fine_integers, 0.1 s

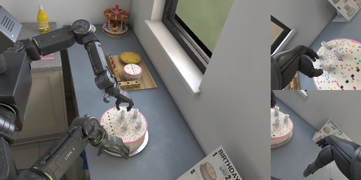R 462 -261 1132, 0 0 -100, 100 0 0, 81, tips 13 -10 103, 18 89 104, 3 90 105, -11 90 102, -24 88 86. L 548 37 1052, 1 4 -100, -100 4 -1, 32, tips 12 -17 105, 20 -61 105, 5 -62 105, -8 -33 55, -18 -33 50. Base. Camera 371 -753 1909, 20 72 -67, 98 -16 12
46211,-26065,113187,-22222,-22192,-33,8060,1255,-1038,10328,1774,8900,10427,331,8963,10528,-1054,8991,10217,-2366,8785,8576,54760,3708,105157,-21513,22437,341,3207,1213,-1689,10464,2044,-6131,10510,535,-6181,10543,-829,-3345,5536,-1778,-3325,4966,0,0,0

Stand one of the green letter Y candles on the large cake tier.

46214,-26067,113189,-22219,-22192,-35,8060,1252,-1034,10329,1776,8898,10428,329,8961,10529,-1056,8989,10218,-2367,8783,8577,54767,3718,105154,-21516,22438,339,3905,1213,-587,10564,1738,-7500,10669,435,-4878,9443,-838,-3423,5478,-1839,-3333,4896,-1,-7,-2
